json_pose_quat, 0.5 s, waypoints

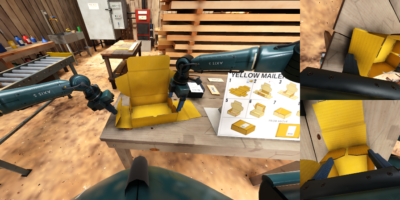R 500 -173 85, -1 6 -100, -99 -14 0, 102. L 483 149 55, 4 -43 -90, 8 -90 44, 0. Base. Camera 109 -6 449, 75 -6 -66, -9 -100 0
{"right": {"position": [0.500, -0.173, 0.085], "rotation": [0.019, -0.753, 0.657, 0.023], "gripper": 0.102}, "left": {"position": [0.483, 0.149, 0.055], "rotation": [0.223, 0.974, 0.044, 0.013], "gripper": 0.000}, "base": [0.000, 0.000, 0.000]}

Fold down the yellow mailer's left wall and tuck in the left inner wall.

{"right": {"position": [0.501, -0.174, 0.064], "rotation": [0.006, -0.750, 0.660, 0.033], "gripper": 0.104}, "left": {"position": [0.490, 0.103, 0.087], "rotation": [0.214, 0.976, 0.046, 0.009], "gripper": 0.040}, "base": [0.000, 0.000, -0.001]}
